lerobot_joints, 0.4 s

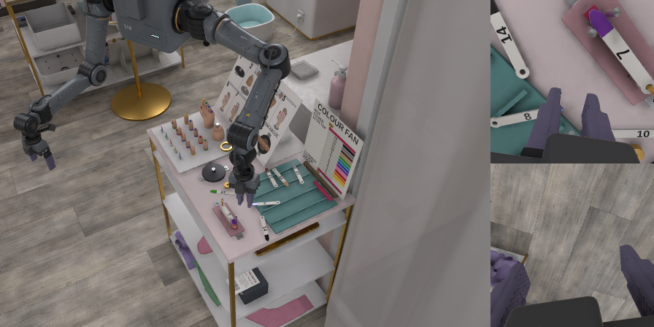R joints 16 1 4 76 -10 -92 6, 526 -261 697, 0 0 -100, 0 -100 0, 94. L joints 82 82 -103 82 -67 -2 98, 390 629 839, 4 7 -100, 14 -99 -6, 24. Torso joints 478. Base. Camera 1297 1164 2097, -60 -36 -71, -51 86 0
{"right_j1.pos": 16.3, "right_j2.pos": 0.6, "right_j3.pos": 3.6, "right_j4.pos": 75.7, "right_j5.pos": -9.5, "right_j6.pos": -92.0, "right_j7.pos": 5.9, "right_grip.pos": 100, "left_j1.pos": 82.4, "left_j2.pos": 82.4, "left_j3.pos": -103.1, "left_j4.pos": 81.8, "left_j5.pos": -67.2, "left_j6.pos": -1.9, "left_j7.pos": 98.0, "left_grip.pos": 26, "t1.pos": 478.0, "forward.pos": 0.0, "left.pos": 0.0, "turn_left.pos": 0.0}

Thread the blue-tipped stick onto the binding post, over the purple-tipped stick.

{"right_j1.pos": 16.2, "right_j2.pos": 0.6, "right_j3.pos": 3.5, "right_j4.pos": 75.7, "right_j5.pos": -9.5, "right_j6.pos": -92.0, "right_j7.pos": 6.0, "right_grip.pos": 100, "left_j1.pos": 80.5, "left_j2.pos": 89.7, "left_j3.pos": -102.9, "left_j4.pos": 86.1, "left_j5.pos": -63.5, "left_j6.pos": -4.9, "left_j7.pos": 57.3, "left_grip.pos": 26, "t1.pos": 478.0, "forward.pos": 0.0, "left.pos": 0.0, "turn_left.pos": 0.0}
